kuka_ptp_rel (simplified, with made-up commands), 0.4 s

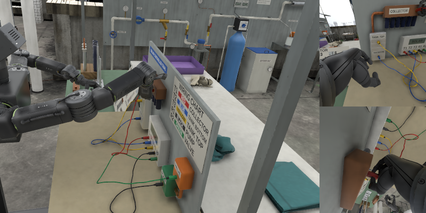R joints 106 13 -89 45 -60 74 -34, 680 10 354, 36 89 -27, -13 -24 -96, 3, tips 9 27 90, 15 49 92, 6 38 53, -9 36 46, -18 35 43. L joints 84 104 -93 133 -106 21 -122, 435 306 192, 28 -60 -75, -96 -19 -20, 15, tips 14 -20 90, 14 -59 92, 6 -36 62, -8 -34 55, -18 -33 50. Torso joints 676. Base. Camera 376 -1122 879, 27 85 -46, 96 -25 10

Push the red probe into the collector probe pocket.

R: PTP_REL {A1 3.33, A2 13.81, A3 -1.69, A4 23.37, A5 -0.14, A6 -3.58, A7 9.16}
R: GRIP(12.9)
R: SET_thumb({thumb_x 0.9, thumb_y -8.1, thumb_z 0.5})
R: SET_index({index_x -1.2, index_y 9.6, index_z -0.4})
R: SET_middle({middle_x 0.0, middle_y 0.2, middle_z 2.5})
R: SET_ring({ring_x 0.3, ring_y -1.4, ring_z 1.5})
L: PTP_REL {A1 0.09, A2 0.46, A3 0.17, A4 0.50, A5 0.02, A6 0.13, A7 0.03}
L: GRIP(15.1)
SET_base({forward 0.3, left 0.0, turn_left -0.01})
